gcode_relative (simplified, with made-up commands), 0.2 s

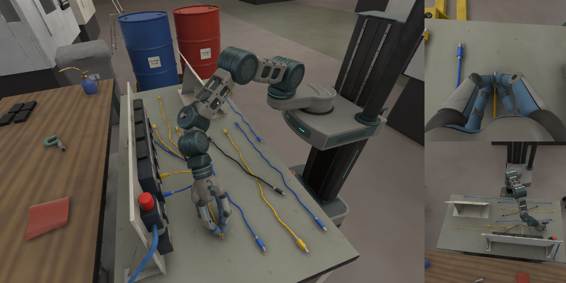R 621 349 29, -6 62 -78, 76 -47 -44, 8, tips 0 -9 159, 12 0 159, 0 18 162, -19 0 162. Base. Camera 692 653 632, -18 -74 -65, -96 28 -6

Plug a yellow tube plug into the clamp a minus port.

G91 G1 X0.0 Y-0.1 Z4.8 A0.0 B0.0 C0.0 S0.0
M100 (thumb) 0.0 6.8 -3.6
M100 (index) -7.6 0.0 -5.2
M100 (middle) 0.0 -8.3 -5.2
M100 (ring) 8.3 0.0 -5.2
